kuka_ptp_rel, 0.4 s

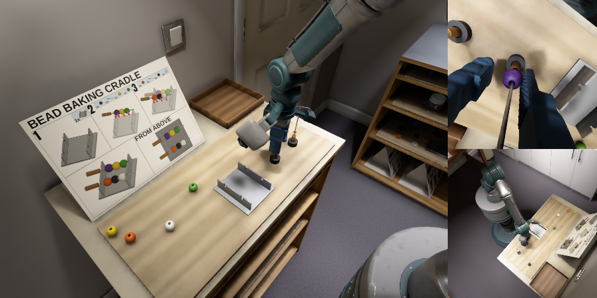R joints 32 33 112 1 34 -32, 460 -265 79, 1 0 -100, 0 100 0, 38. Torso joints 227. Camera 306 313 661, 35 -61 -71, -88 -48 -2

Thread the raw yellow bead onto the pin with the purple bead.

PTP_REL {A1 -0.70, A2 -6.22, A3 -1.18, A4 -0.10, A5 7.38, A6 0.82}
